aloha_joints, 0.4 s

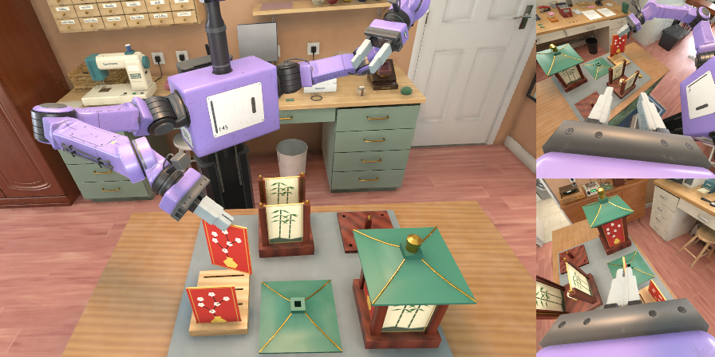R joints 145 67 41 104 112 41 -30, 587 -264 265, 65 50 -57, 64 -77 5, 2. L joints 100 67 122 93 105 106 -68, 439 229 433, 14 -82 -55, -99 -17 0, 44. Torso joints 740. Base. Camera 1050 -403 733, -70 37 -61, 51 86 -7
[1.750, 1.166, 2.127, 1.625, 1.825, 1.847, -1.190, 0.47, 2.527, 1.161, 0.718, 1.817, 1.959, 0.718, -0.525, 0.02, 0.740, 0.000, 0.000, 0.000]

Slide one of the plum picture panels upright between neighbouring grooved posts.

[1.749, 1.166, 2.127, 1.625, 1.825, 1.847, -1.190, 0.47, 2.676, 0.950, 0.787, 1.981, 1.344, 0.855, 0.497, 0.00, 0.740, 0.000, 0.000, 0.000]
